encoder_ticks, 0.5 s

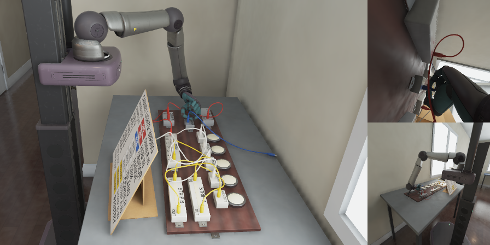R joints -31 88 14 70 110 -88 -84, 448 105 850, -41 -76 -51, 86 -50 6, 0, tips 16 36 106, 18 56 109, 7 45 63, -11 43 56, -22 42 51. Torso joints 853. Base. Camera 253 -1192 1510, 12 88 -46, 99 -10 6
1699,3053,2208,2849,3295,1042,1098,0,16,36,106,18,56,109,7,45,63,-11,43,56,-22,42,51,853,0,0,2048

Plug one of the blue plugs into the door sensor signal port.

1696,3050,2210,2842,3297,1035,1090,12,18,27,108,17,67,108,7,43,71,-10,41,65,-21,40,56,853,0,0,2048
